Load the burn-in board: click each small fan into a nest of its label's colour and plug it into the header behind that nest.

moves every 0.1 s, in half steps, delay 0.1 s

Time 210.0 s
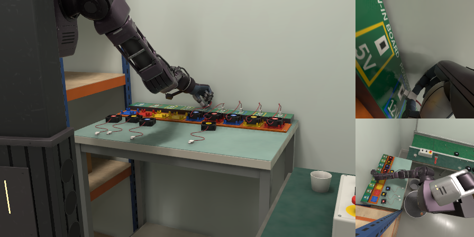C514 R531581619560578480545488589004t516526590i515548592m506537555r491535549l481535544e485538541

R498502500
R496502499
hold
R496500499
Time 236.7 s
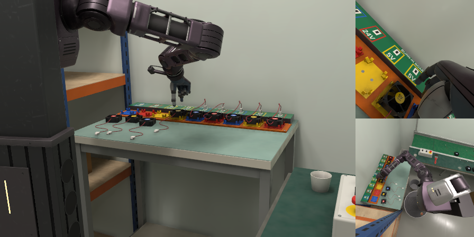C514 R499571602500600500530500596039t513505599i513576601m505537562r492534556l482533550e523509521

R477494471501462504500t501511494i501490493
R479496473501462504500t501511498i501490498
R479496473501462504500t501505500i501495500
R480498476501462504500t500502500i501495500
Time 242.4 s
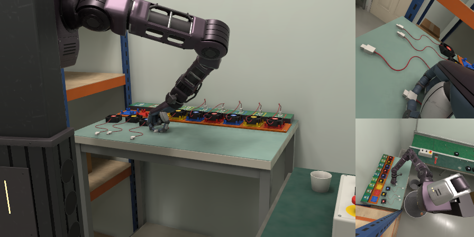C514 R481589566489599490414496551004t515526590i515548592m505538553r492534548l482534544e525509510

R506450511507514495500t500504499i501495498r500501499l500501499
R508444520509524494500t500503499i501496498m500500501l500501500
R514446529512532492500r499501500
R521456539512536492500r499501501l500500501
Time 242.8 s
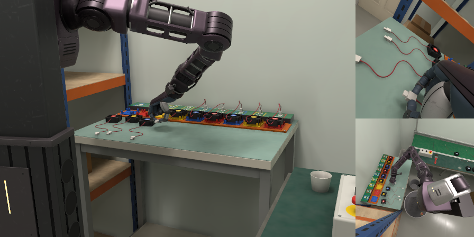C514 R483579570492600497422496562004t514526590i516548592m505538554r492535548l482535543e527503506

R524468544512536490500m500500501
R524480544510536490500
R522486543511536488500
R520492541511536488500
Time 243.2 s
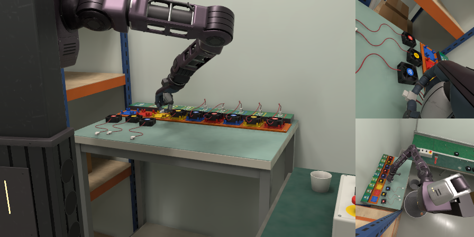C514 R489574579500600505439496579004t514526590i516548592m505538555r491536549l482535544e528501505

R520494543511536488500
R520496541511538486500
R520498543509538486500
R520498543509538486500t501504498i501495497e493522523
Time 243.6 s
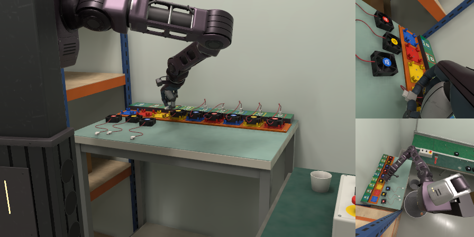C514 R493574587511599511461494592004t514526590i516548592m505538555r491536549l482535544e527504508

R520498543507538485500t501505498m500500499r500500499
R518498540506536483500t501506497i501494496l500500499
R518500540506536483500t500507497i501493496
R520502543506536483500i501492496m500500499r500501499
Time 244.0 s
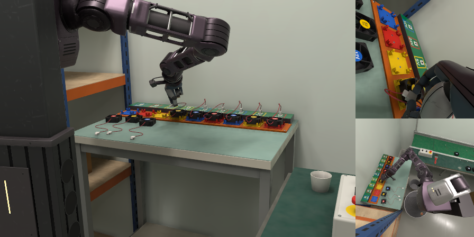C514 R498573596524596511484493599004t515526590i516547592m505538554r491536548l481535543e524510514

R520504543504536482500
R520502545502538482500
R519502547502536482500
R521504549501536484500
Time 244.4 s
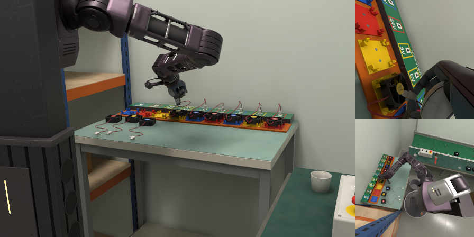C514 R503574605537593505509491599004t514526590i515547592m505538553r491536547l481535543e519517524

R523508549499536484500
R524510554497536483500
R525510558497536483500
R527514560497534483500e444516576
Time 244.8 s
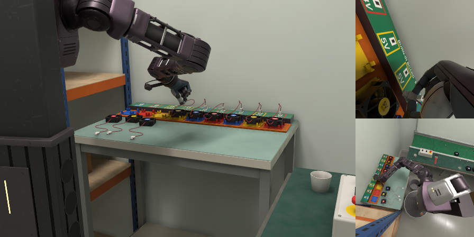C514 R508576615547588493533490594004t514526590i515547592m505538553r491536547l481535543e510523537

R528518563497530485500
R526518554498520489500
R518518540
R512512523500502498500
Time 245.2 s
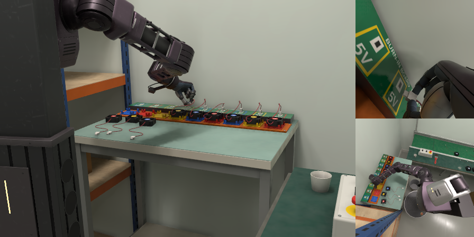C514 R514580626551584484546489588004t514526590i515547592m505538553r491536547l481535543e500525550

R504506509
Rt501505498i501494497
Rt501503499i501496498
Rm500500501r500499501
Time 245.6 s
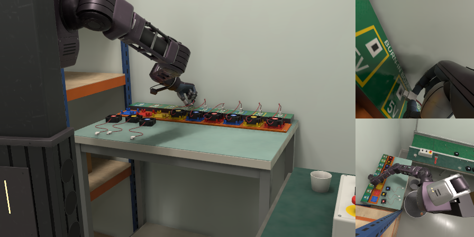C514 R514581627551584484546489588004t515526590i515547592m505538553r491536547l481535543e498525551

R498498500498500498500t500503499l501500501
R498500502496500489500m500500502
R497500504491500482500
R496502501493498486500
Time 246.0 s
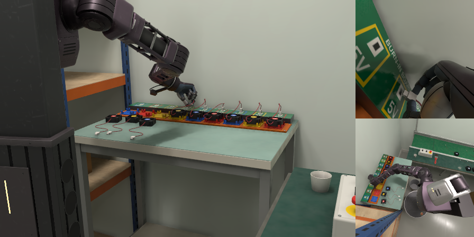C514 R515581627556580481546488588004t515526590i516547592m505538555r491535548l482535544e496525553

R498502500497500493500
R498502498
R498502500
R496502499
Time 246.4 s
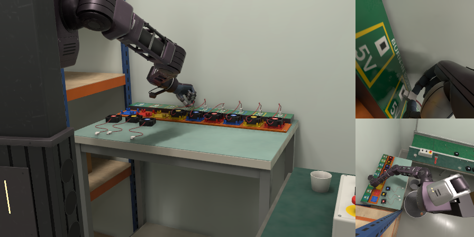C514 R515581627559579480545488588004t514526590i516547592m505538555r491535548l482535544e495526553

hold
R494500501r500500501
R496500501t501504498i501495497
Rt501505498m500500499r500500499
